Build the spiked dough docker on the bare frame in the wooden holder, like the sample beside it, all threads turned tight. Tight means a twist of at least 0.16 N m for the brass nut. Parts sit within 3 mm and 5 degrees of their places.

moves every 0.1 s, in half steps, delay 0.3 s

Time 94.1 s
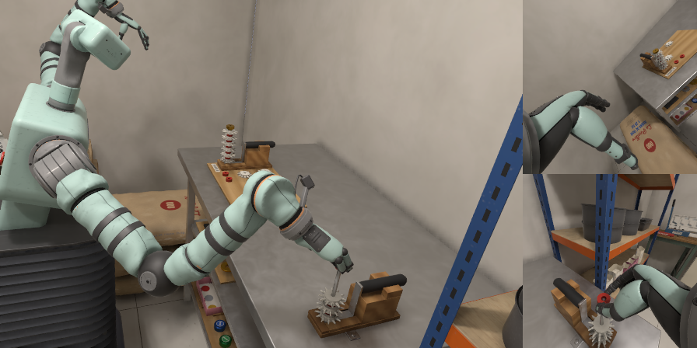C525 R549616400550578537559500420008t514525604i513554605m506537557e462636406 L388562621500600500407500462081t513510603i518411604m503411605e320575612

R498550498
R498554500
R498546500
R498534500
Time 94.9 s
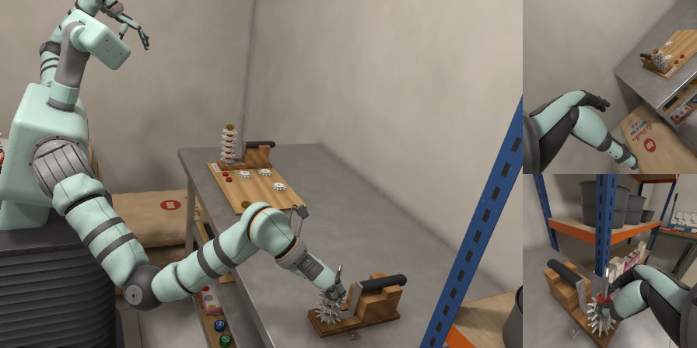C525 R549633400550578537559500420008t514525604i513554605m506537557e455645405 L388562621500600500407500462081t513510603i518411604m503411605e320575612

R500498498t499498500i500502500
Rt499497500i500503500
Rt499494500i500506500m500500501
Rm500500503
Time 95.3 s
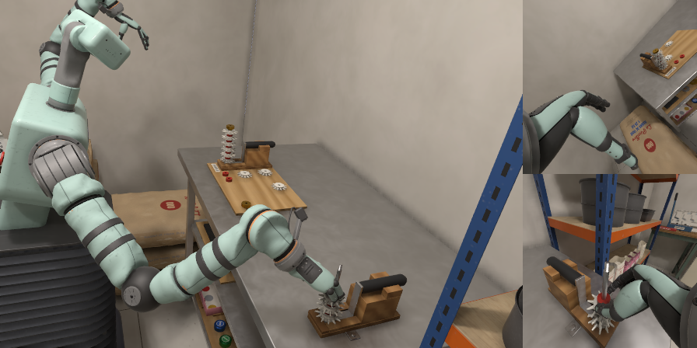C525 R549633400550578537559500420010t514523605i513556605m506537557e454645405 L388562621500600500407500462081t513510603i518411604m503411605e320575612

Rm500499504
Rm500500504
hold
hold
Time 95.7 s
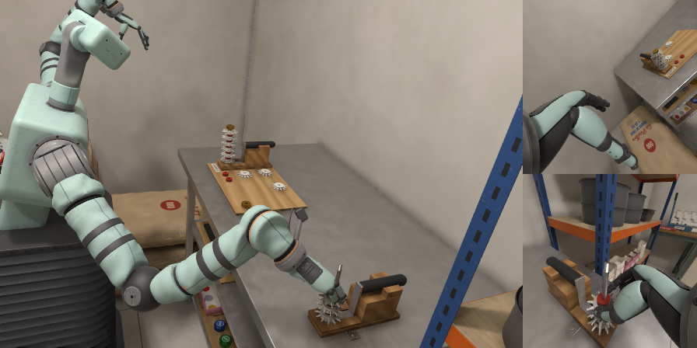C525 R549633400550578537559500420018t513518605i513561605m506537559e454645405 L388562621500600500407500462081t513510603i518411604m503411605e320575612

Rm499500501
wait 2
R488478493
R473460488t500499500
R454456501
R441462522500498500500
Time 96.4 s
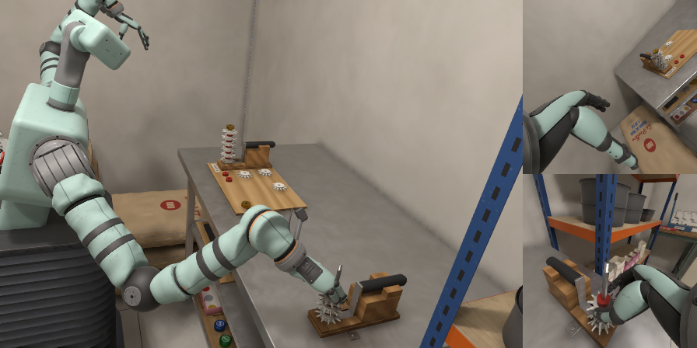C525 R549633400550578537559500420019t513517605i513562605m505537562e454645404 L388562621500600500407500462081t513510603i518411604m503411605e320575612

R456480557502492500500
R476498588502488500500e502520530
R487508603500488502500e506520536
R491510605500490502500
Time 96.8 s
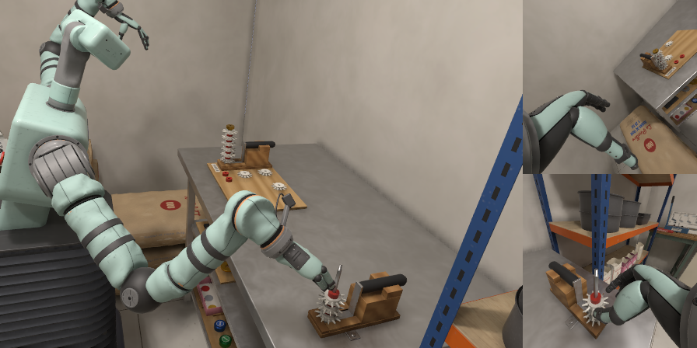C525 R539624403550578537560500420020t513517604i513562605m505537562e454647406 L387562620500600500407500462081t513510603i518411604m503411605e320575612

R491510603502490500500
R490508601502490500500
R490508601502490500500
R489508601502490500500
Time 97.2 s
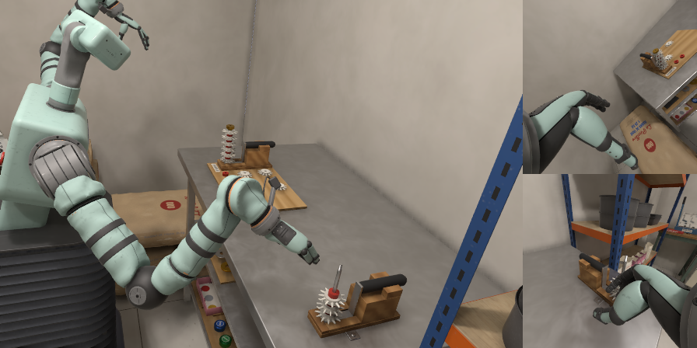C525 R537626422547578541566500425020t513517604i513562605m505537562e455651413 L388562621500600500407500462081t513510603i518411604m503411605e320575612

R490508601502490500500
R490508601502490498500e505506544
R490510601502490498500e503504540
R490510599502490500500e505502546
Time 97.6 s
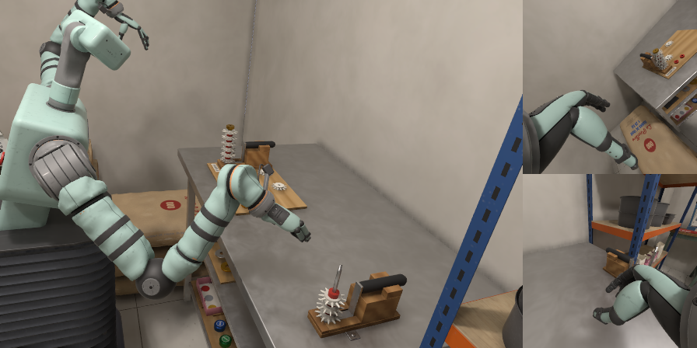C525 R535629445544578545571500429020t513517604i513562605m505537562e456654424 L387562621500600500407500462081t513510603i518411604m503411605e320575612

R490510599502490500500e505500548
R490508601502490500500e505496548
R490508599502490500500e505494546
R488508599502490500500e507492546
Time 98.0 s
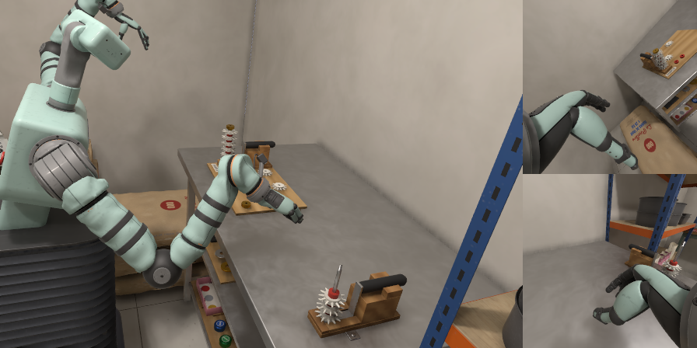C525 R533632471541577549576500435020t513517604i513562605m505537562e457655437 L387562621500600500407500462081t513510603i518411604m503411605e320575612

R490508599502490500500e507490546
R490508599502490498500e507488546
R490508599502490498500e505484546
R490508599502490500500e507482546
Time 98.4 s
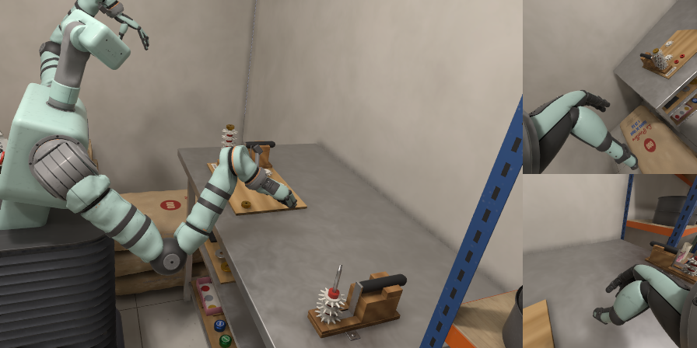C525 R530635494538577552581501441020t513517604i513562605m505537562e459654448 L387562621500600500407500462081t513510603i518411604m503411605e320575612

R490508599502490500500e507478546
R490508595502492500500e507476546
R491506585502492498500
R493506573502492498500
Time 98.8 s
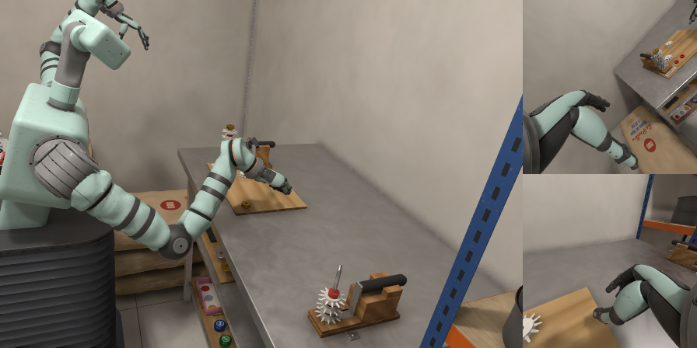C525 R529637517534576555585500447020t513517604i513562605m505537562e460650459 L387562621500600500407500462081t513510603i518411604m503411605e320575612

R495502550502494500500
R496500530e509482511
R499498512e510486499
R500498500
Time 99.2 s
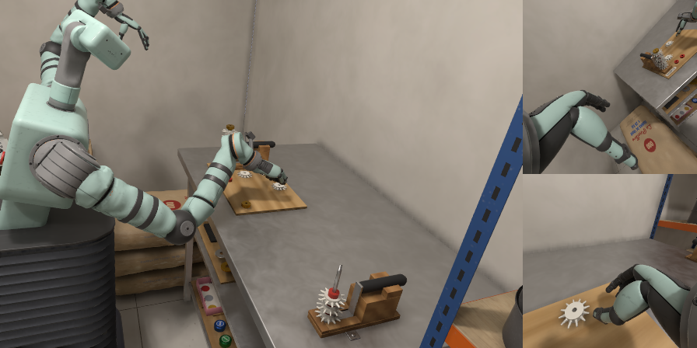C525 R527639536532576557588500452020t513517604i513562605m505537562e460645467 L387562621500600500407500462081t513510603i518411604m503411605e320575612

hold
hold
hold
hold
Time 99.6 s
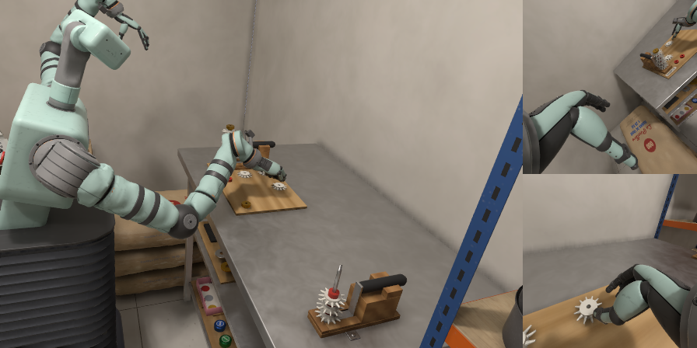C525 R527639539531575558588500452020t513517604i513562605m505537562e461644467 L387562621500600500407500462081t513510603i518411604m503411605e320575612

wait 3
R500496496
hold
R498496496
hold
hold
R507508514
R514520527
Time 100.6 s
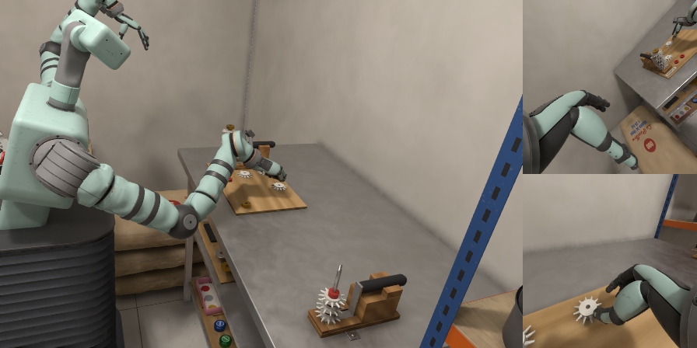C525 R527639538531575558588500452020t513517604i513562605m505537562e461644467 L387562621500600500407500462081t513510603i518411604m503411605e320575612

R514522529
R512522523
R507518512
R502516504
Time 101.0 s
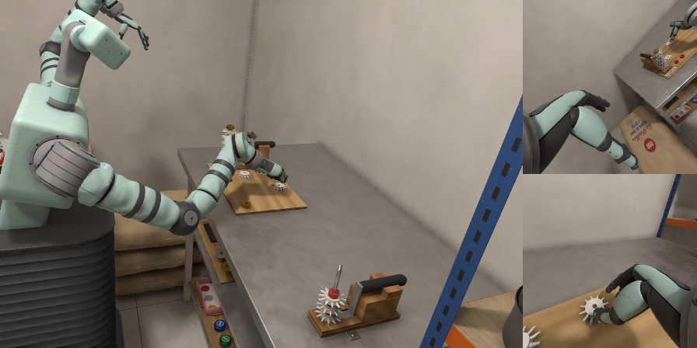C525 R529643543531576558588500452020t513517604i513562605m505537562e462642469 L387562621500600500407500462081t513510603i518411604m503411605e320575612

R500518500
R500516498
R498508496
hold
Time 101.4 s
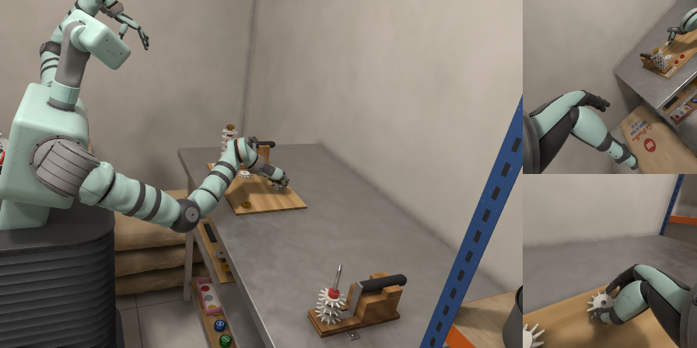C525 R531648546531576558588500452020t513517604i513562605m505537562e461641470 L387562621500600500407500462081t513510603i518411604m503411605e320575612

Ri499500500
R500498498i499497500
Ri499495500
hold
Rt499504499i500496499
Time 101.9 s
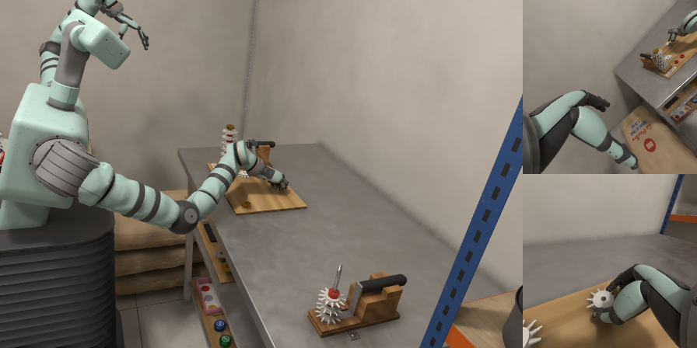C525 R531649545531575558588500452020t513516605i513560606m505537562e461642470 L387562621500600500407500462081t513510603i518411604m503411605e320575612

Rt500510498i501492498m500500498
Rm500500497
Rt500509499
Rm500500497
hold
Rm500500497
hold
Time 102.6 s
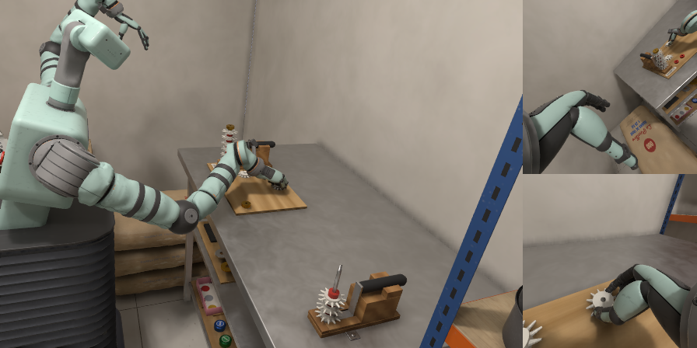C525 R530649545531575558588500452017t514518604i513559605m505537558e461642470 L387562621500600500407500462081t513510603i518411604m503411605e320575612

hold
R500498498m501500498
R500494498
R500488498
R498480496t500506499i500494499m500501499
R497460488t500504499i500497499e510486499
R500442476m500500501
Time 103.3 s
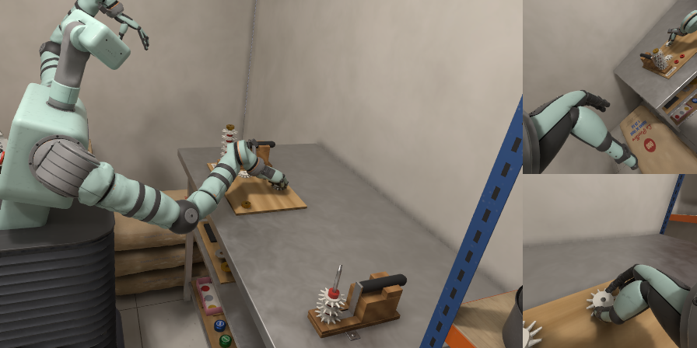C525 R531649546531575558588500452017t513519604i513559605m506537555e461642470 L388562621500600500407500462081t513510603i518411604m503411605e320575612

R502446444500504500500m500499502
R504458414500510500500i500496500
R506466399500510500500e503522454
R507472395500510500500i501494499m500500501e505520450
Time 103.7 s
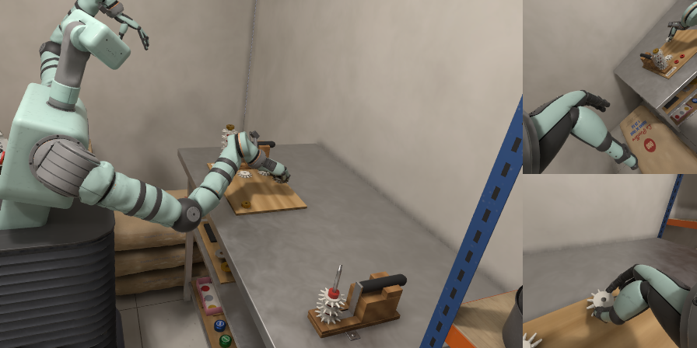C525 R531639539532575557587500451017t513518604i513559605m506537555e463641468 L387562621500600500407500462081t513510603i518411604m503411605e320575612

R507474393500510500500t500505500i501493499e501520452
R505474395498510500500t500506499i501492498m500501500e499516456
R505472395498510500500t501508499m500501499e499512458
R505472393500510500500t501509498m500500498e501510458
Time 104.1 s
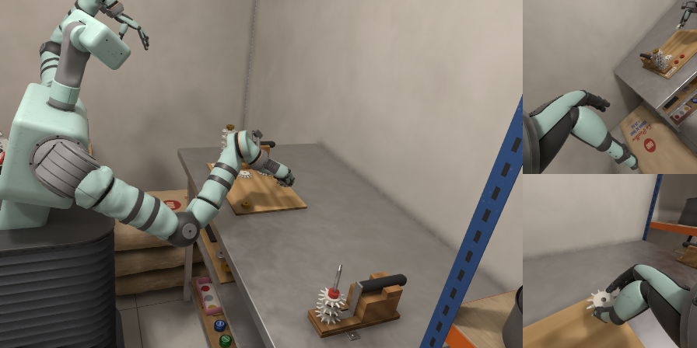C525 R533633517536575555583500445017t513518604i513559605m506537556e463646457 L388562621500600500407500462081t513510603i518411604m503411605e320575612

R505474395500510500500m500500498e501508458
R507474395500510500500e501504460
R507472395500510500500e501500460
R505474395498510500500e503498460
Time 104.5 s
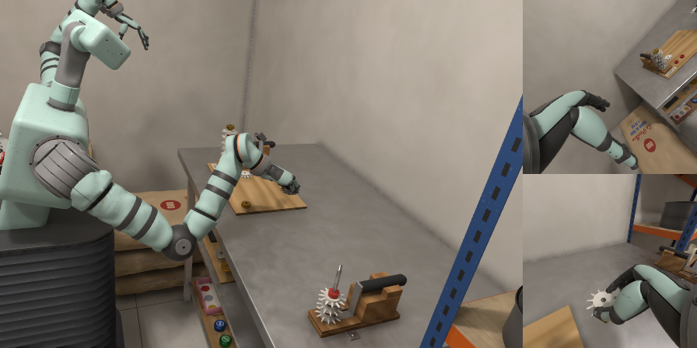C525 R534627494540575552579500439016t513519604i513559605m506537555e463649448 L387562621500600500407500462081t513510603i518411604m503411605e320575612

R505474395498510500500e503494460
R505474395500510500500e503492458
R505472395500510500500e505490458
R505474395500510500500t500505499i501495499e505488458
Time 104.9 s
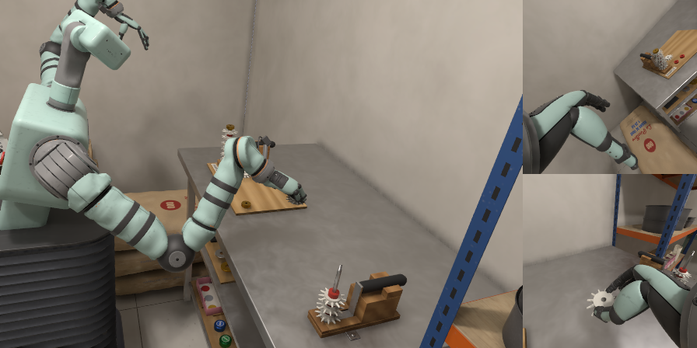C525 R536622471544575549575500434016t513519604i513559605m506537554e463649439 L387562621500600500407500462081t513510603i518411604m503411605e320575612

R505472397500510500500t500504500i501496500m500500501e503484458
R505472397500510500500i501495500m500500502e503480456
R505472395498510500500e503480454
R505474395498512500500m500500502e503478454
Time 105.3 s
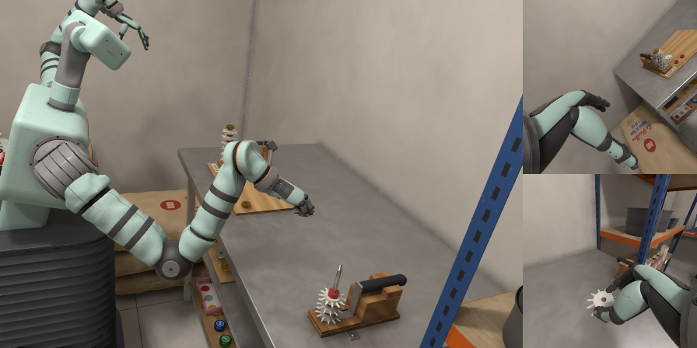C525 R537616448547575546570500428017t513519604i513559605m506537554e464646429 L388562621500600500407500462081t513510603i518411604m503411605e320575612

R505474397500514500500e501478454
R505476397500514500500
R505480395500510500500
R505482397500506498500
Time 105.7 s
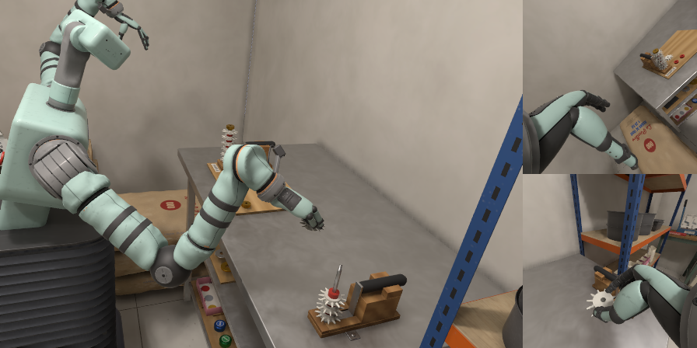C525 R539611428550575543565500424017t513518605i513559606m506537556e464643421 L387562621500600500407500462081t513510603i518411604m503411605e320575612

R504488408t500506499i500495499
R503494420498502500500i500494498
R502498442498502500500t500509498i500491498m500500499
R500498464t500510498i501491498m500500498
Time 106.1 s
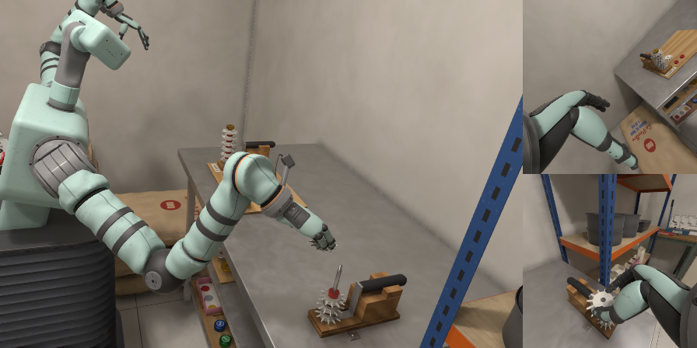C525 R541607403553575540560501420017t513518605i513559606m506537557e463637408 L387562621500600500407500462081t513510603i518411604m503411605e320575612

R499496484t500509498i501492498
Rt500506499i501494499
R498498500m500500501
hold
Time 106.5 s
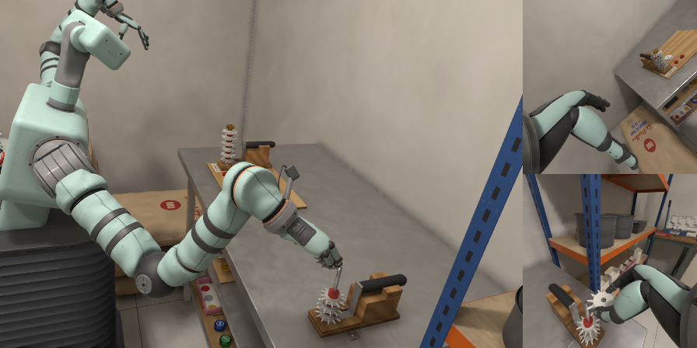C525 R541608394553576539559500420016t513519605i512559605m506537555e461635404 L388562621500600500407500462081t513510603i518411604m503411605e320575612

hold
hold
hold
hold
hold
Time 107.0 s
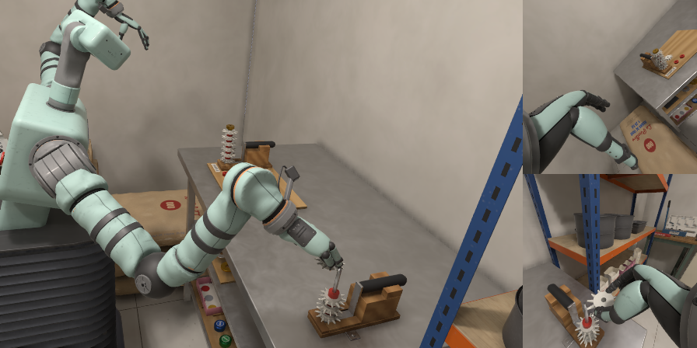C525 R541608394553576539559500419017t513519605i512559606m506537556e461635404 L388562621500600500407500462081t513510603i518411604m503411605e320575612

hold
hold
R496496502
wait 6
R510498507
R523498517
R527498520
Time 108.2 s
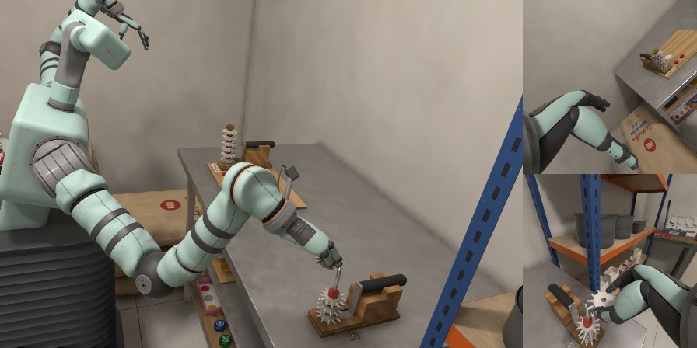C525 R541608394553576539559500419017t513519605i512559606m506537556e461635404 L388562621500600500407500462081t513510603i518411604m503411605e320575612

R527498520
R521504515
R513510509
R504512504
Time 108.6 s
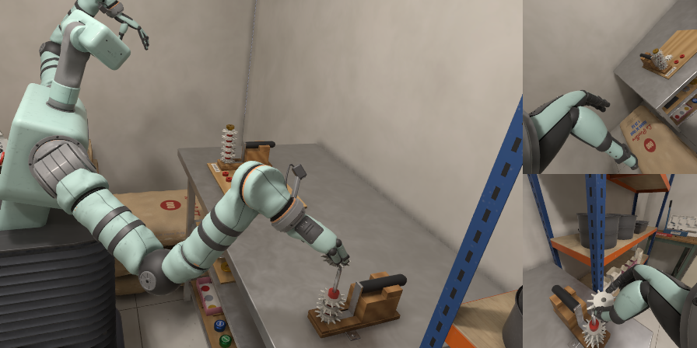C525 R547608398553576539559500419017t513519605i512559606m506537556e464633406 L388562621500600500407500462081t513510603i518411604m503411605e320575612

R498512502
R498512500
R498512498
R498514498
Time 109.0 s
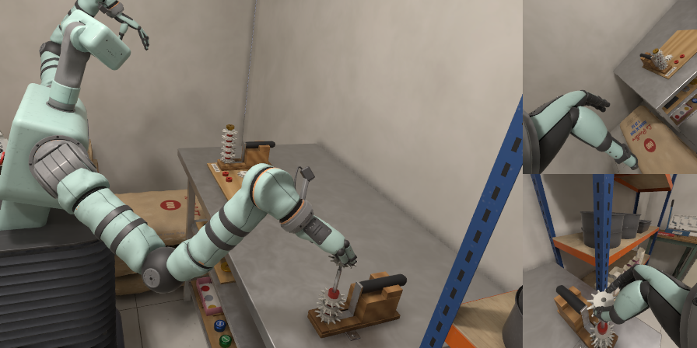C525 R549611400553576539559500419017t513519605i512559606m506537556e463634407 L388562621500600500407500462081t513510603i518411604m503411605e320575612

R498514500
R498512500
R498516498
R498530498
